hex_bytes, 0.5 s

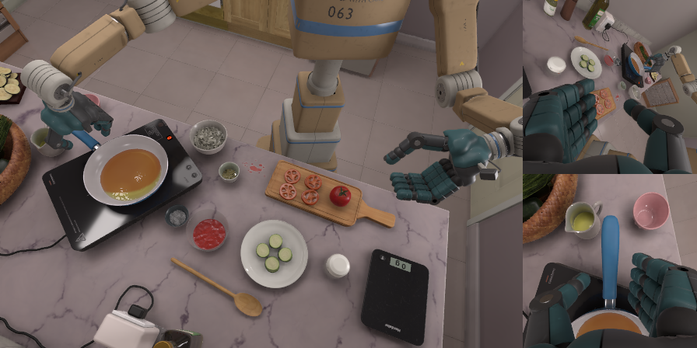R -520 746 536, -25 95 18, 57 0 82, 75, tips 0 -51 180, 43 50 183, 14 50 183, -14 50 183, -43 50 183. L 368 605 344, -86 50 -8, -45 -70 55, 52, tips 0 40 180, 43 -38 183, 14 -38 183, -14 -38 183, -43 -38 183. Camera 879, 4 88 48, 100 -5 0

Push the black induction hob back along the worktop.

5FC82E4AF8887037D33BA8007568048008AF8028008AF8028008AF8028008AF802800800800800800800AA4800800800800800800800800800800800800800800800
